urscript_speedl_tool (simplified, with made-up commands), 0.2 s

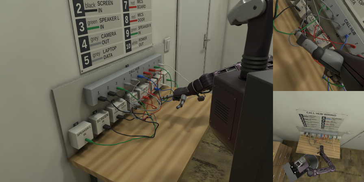R 179 489 934, -18 94 27, -93 -26 27, 30, tips 97 34 43, 23 120 82, 5 34 54, -8 32 50, -18 32 46. Base. Camera 1422, -2 40 92, 100 5 0

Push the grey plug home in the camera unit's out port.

speedl(in_tool([-0.055, -0.014, -0.144, -0.01, 0.16, 0.65]), a=5)
rq_move(158)
set_thumb([0.000, 0.000, 0.000])
set_index([0.000, 0.000, 0.000])
set_middle([0.000, 0.000, 0.000])
set_ring([0.000, 0.000, 0.000])
set_little([0.000, 0.000, 0.000])
set_base([0.000, 0.000, 0.00])
